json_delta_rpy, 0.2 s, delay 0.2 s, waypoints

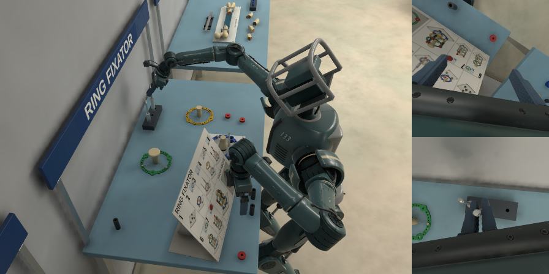R 630 -480 183, 58 3 -82, 5 -100 0, 7. L 334 279 296, 0 0 -100, 0 100 0, 110. Base. Camera 503 971 1245, -7 -72 -69, -99 13 -3

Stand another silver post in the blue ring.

{"right": {"position": {"x": -65.8, "y": 67.1, "z": 14.1}, "rotation": {"roll": 0.0, "pitch": 0.1, "yaw": 23.0}, "grip": 0.00}, "left": {"position": {"x": -0.2, "y": -0.2, "z": 0.5}}, "base": {"forward": 0.4, "left": 0.3, "turn_left": 0.0}}
